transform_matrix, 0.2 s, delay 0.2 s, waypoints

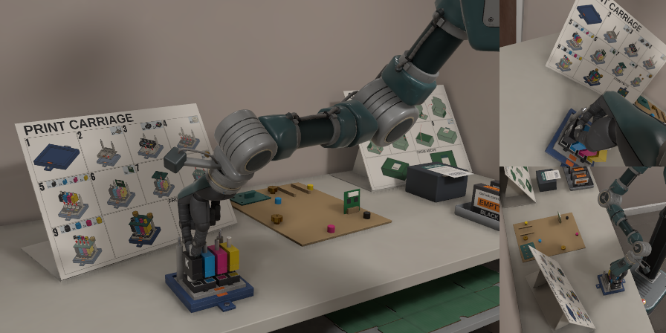R 481 20 92, 5 8 -100, 86 -50 0, 0, tips 15 37 124, 16 55 125, 6 44 66, -9 38 59, -21 40 53. Base. Camera 53 692 445, 42 -87 -26, -90 -44 1
matrix: 0.501 0.864 0.047 0.481 0.860 -0.503 0.080 0.020 0.093 0.000 -0.996 0.092; gripper: 0.000; thumb: 0.015 0.037 0.124; index: 0.016 0.055 0.125; middle: 0.006 0.044 0.066; ring: -0.009 0.038 0.059; little: -0.021 0.040 0.053
base: 0.000 0.000 0.000

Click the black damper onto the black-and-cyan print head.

matrix: 0.501 0.864 0.044 0.476 0.860 -0.503 0.089 0.016 0.099 -0.007 -0.995 0.073; gripper: 0.001; thumb: 0.016 0.045 0.122; index: 0.017 0.048 0.123; middle: 0.006 0.044 0.067; ring: -0.010 0.038 0.059
